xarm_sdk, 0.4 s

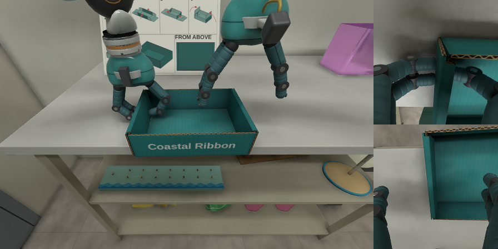R 453 -101 893, 1 -7 -100, -3 100 -7, 126, tips 0 -75 146, 12 72 148, -12 73 147. L 496 103 808, 1 -5 -100, 3 -100 5, 11, tips 0 22 128, 12 -6 129, -12 -6 129. Base. Head 0 40. Camera 193 0 1036, 77 0 -64, 0 -100 0
right.set_servo_cartesian([453.2, -101.1, 893.5, -176.1, 0.2, -178.4])
right.set_gripper_position(850)
right.move_thumb(0.0, -75.3, 145.8)
right.move_index(11.5, 71.7, 147.6)
right.move_middle(-11.5, 73.1, 147.1)
left.set_servo_cartesian([495.5, 103.1, 808.0, 177.2, -0.8, 1.8])
left.set_gripper_position(73)
left.move_thumb(0.0, 21.8, 128.1)
left.move_index(11.5, -6.1, 128.7)
left.move_middle(-11.5, -6.1, 129.2)
base.move(0.0, 0.0, 0.0)
head.move(0.0, 39.9)

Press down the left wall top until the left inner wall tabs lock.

right.set_servo_cartesian([446.2, -33.0, 900.2, -184.9, -0.3, -182.2])
right.set_gripper_position(847)
right.move_thumb(0.0, -74.6, 145.2)
right.move_index(11.5, 73.7, 146.9)
right.move_middle(-11.5, 73.4, 147.0)
left.set_servo_cartesian([494.5, 104.1, 806.0, 177.3, -0.6, 1.8])
left.set_gripper_position(0)
left.move_thumb(0.0, 2.4, 120.1)
left.move_index(11.5, 9.9, 122.1)
left.move_middle(-11.5, 10.9, 121.4)
